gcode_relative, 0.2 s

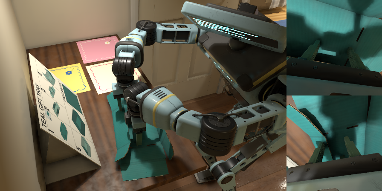R 565 -75 45, -6 1 -100, -99 12 6, 55. L 565 57 15, 0 0 -100, 10 99 0, 76. Base. Camera 768 739 823, -24 -72 -65, -95 30 2

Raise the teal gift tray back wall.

T1 G91 G1 X0.0 Y0.0 Z0.0 A0.0 B0.0 C0.0 S54.7
T2 G91 G1 X0.0 Y0.0 Z0.0 A0.0 B0.0 C0.0 S76.0
